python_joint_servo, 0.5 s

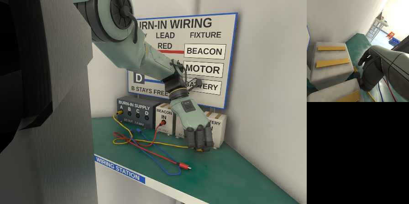R joints 44 23 49 -32 -93 141, 328 -416 16, 2 -17 -98, -100 -5 -1, 13, tips 22 33 128, 23 80 131, 8 52 90, -14 48 80. Torso joints 824. Base. Camera -172 -136 327, 93 -24 -28, -24 -97 2
arm.servo_j([0.766, 0.399, 0.863, -0.555, -1.619, 2.461])
arm.gripper.move(0.013)
arm.move_thumb(0.022, 0.033, 0.128)
arm.move_index(0.023, 0.080, 0.131)
arm.move_middle(0.008, 0.052, 0.090)
arm.move_ring(-0.014, 0.048, 0.080)
torso.move(0.824)
base.move(0.000, 0.000, 0.000)

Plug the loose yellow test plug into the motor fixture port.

arm.servo_j([0.761, 0.369, 0.856, -0.578, -1.541, 2.527])
arm.gripper.move(0.014)
arm.move_index(0.022, 0.080, 0.130)
arm.move_ring(-0.014, 0.048, 0.079)
base.move(0.000, 0.000, -0.001)
